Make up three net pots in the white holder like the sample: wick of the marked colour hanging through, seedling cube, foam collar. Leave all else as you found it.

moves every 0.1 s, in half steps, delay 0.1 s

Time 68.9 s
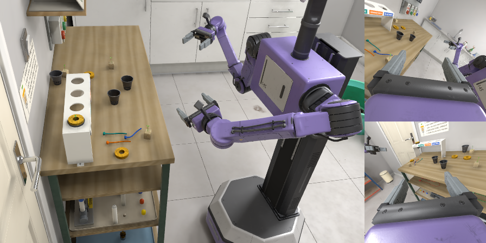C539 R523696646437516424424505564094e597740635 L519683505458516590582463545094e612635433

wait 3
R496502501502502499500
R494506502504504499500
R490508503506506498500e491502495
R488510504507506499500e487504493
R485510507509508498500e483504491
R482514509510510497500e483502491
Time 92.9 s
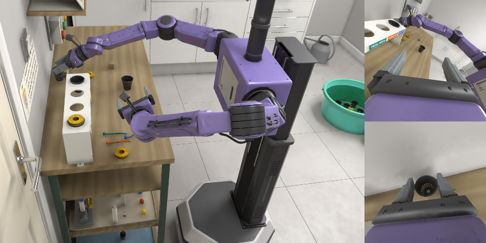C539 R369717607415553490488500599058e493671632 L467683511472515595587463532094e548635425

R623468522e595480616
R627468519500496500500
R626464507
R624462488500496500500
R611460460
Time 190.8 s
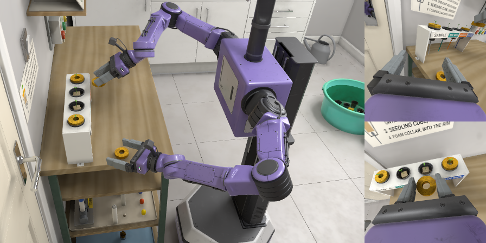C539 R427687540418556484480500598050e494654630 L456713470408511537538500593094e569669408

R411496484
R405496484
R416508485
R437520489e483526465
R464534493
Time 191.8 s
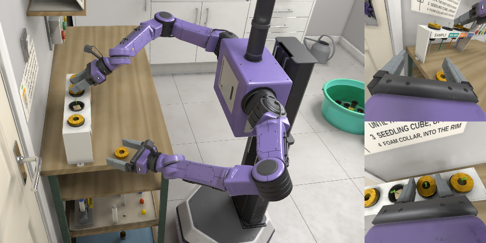C539 R407694535419556484481500598050e489661619 L456713470408511537538500593094e569669408

R501514502
R500512500
hold
hold
R500506500
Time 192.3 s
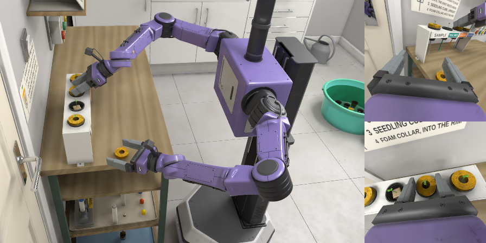C539 R407697536418556484481500598051e489662620 L456713470408511537538500593094e569669408

hold
hold
hold
R500500500500500500509
hold
hold
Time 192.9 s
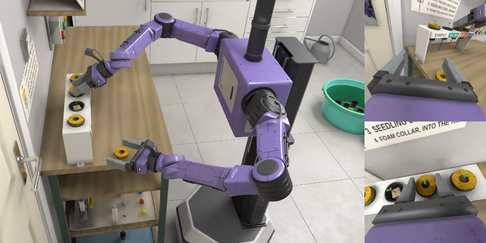C539 R407697536419556484481500598050e489663619 L456713470408511537538500593094e569669408

hold
R500496500
R500488500
R500482500
R500478500
R500482500
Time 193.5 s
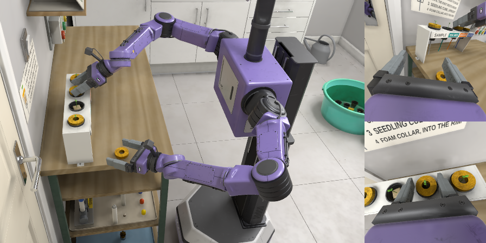C539 R407696536419556484481500598060e489662619 L456713470408511537538500593094e569669408

R500488500
hold
hold
R500500500500500500479
hold
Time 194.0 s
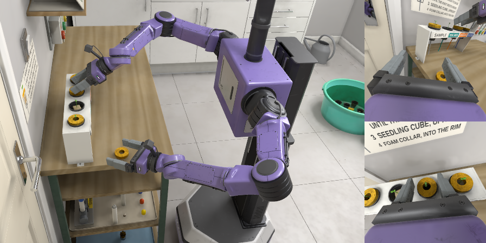C539 R407693536419556484481500598060e489661619 L456713470408511537538500593094e569669408

hold
hold
R501502502
R501508502
R501514502
R500516500
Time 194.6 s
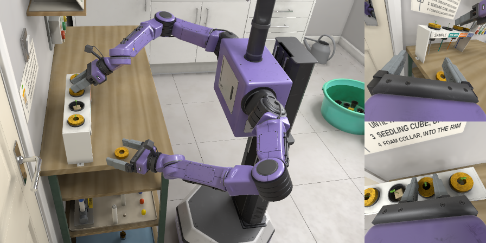C539 R407694536419556484481500598039e489661620 L456713470408511537538500593094e569669408

R500516500
hold
R497514500
R498512501500500497500
hold
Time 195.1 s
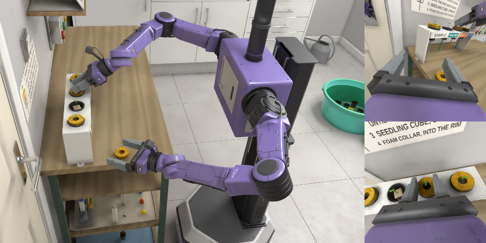C539 R407695536418555484481500598039e489662620 L456712470408511537538500593094e569669408

hold
R497498500
R501486502500498497500
R520472502500494497500
R547462501500486500500
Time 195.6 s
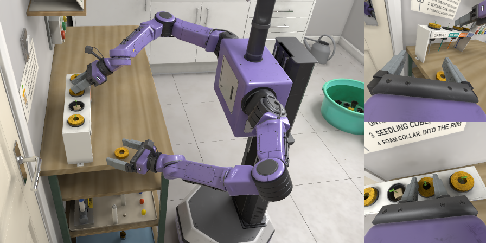C539 R407695536419556484480500598039e489661620 L456713470408511537538500593094e569669408

R578482489500474500500
R599508470500466500503
R600538446502460499500
R594552425500460497506
R585560411500460497500
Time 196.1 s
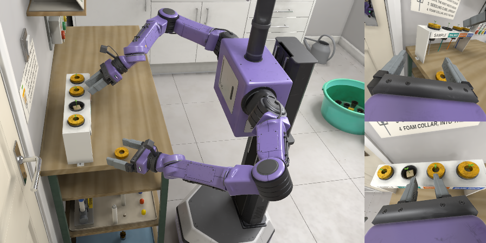C539 R424694531424556467460499592047e492660628 L456712470408511537538500593094e569669408

R583562405500462497505e486536476
R580562405500462500500
R579564406500462500505
R579564406499462498500
R580562408500462497516
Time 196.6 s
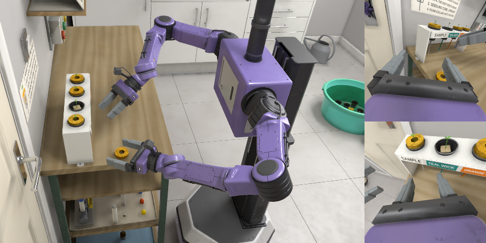C539 R442707511436557448436499577057e490667623 L456713470408511537538500593094e569669408

R575556415500464497500
R567550426500468500500
R550540444500476500500
R536528461500482500500
R519514479
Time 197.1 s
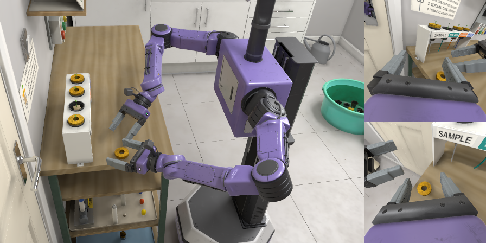C539 R456718495450558435420500561073e487674615 L456713470408511537538500593094e569669408

R510506490
hold
hold
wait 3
R499508498
R498520497500500500497
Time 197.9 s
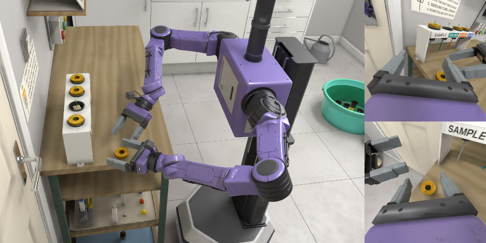C539 R458719493453558434419500558073e487675613 L456713470408511537538500593094e569669408

R494540492
R491554489
R491560489
R494558492500500500491
R498548494
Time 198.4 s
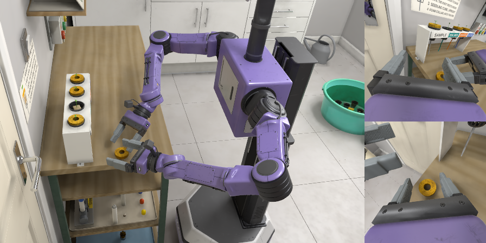C539 R457729492453558434419500558061e487679610 L456713470408511537538500593094e569669408

R499536498
R500522500
hold
hold
R500500500500500500493
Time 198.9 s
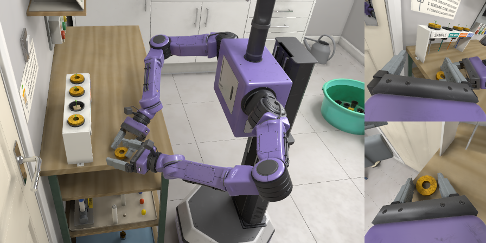C539 R456735491453558434419500558061e487684609 L456713470408511537538500593094e569669408

hold
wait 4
R501500502500500500497
hold
hold
R500500500
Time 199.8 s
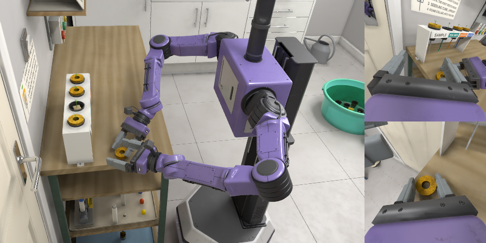C539 R456735491453558434418500558051e487684609 L456713470408511537538500593094e569669408

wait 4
R500484500
R498468504
R487442518498506501500
R475422536498512501500
R461408557500520500500e504452540
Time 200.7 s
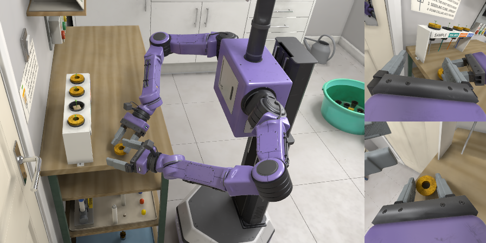C539 R455729493451557434419500559051e487681610 L456713470408511537538500593094e569669408

R451400573500526500500
R444398581500528500500
R442396585500530500500
R442398585500530500500
R442398585500530500500
